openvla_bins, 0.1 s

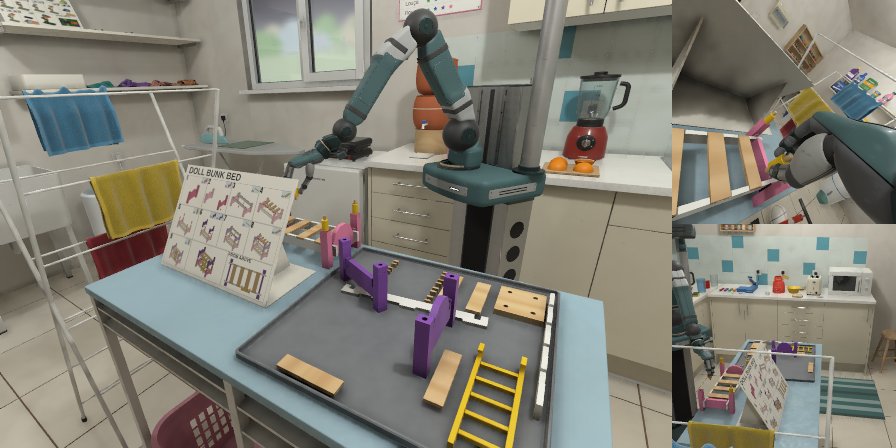R -125 -111 1101, -22 91 34, -96 -14 -22, 11, tips 15 35 124, 21 60 125, 4 61 126. Base. Camera 462, -4 -93 -37

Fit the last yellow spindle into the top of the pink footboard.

119 124 139 127 134 130 0 128 128 128 128 128 128 128 128 128 128 128 128
